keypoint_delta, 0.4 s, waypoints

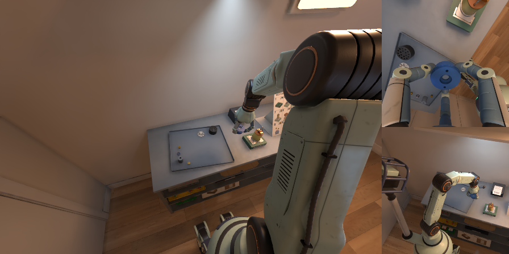R 268 534 466, 0 100 1, 18 1 -98, 44, tips 0 -30 145, 26 15 145, -26 15 145. Base. Camera 1515, 0 74 67, 100 0 0

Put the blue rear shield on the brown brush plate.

R657512542518501484485500512t500520492i471487485m528486486 B500500500
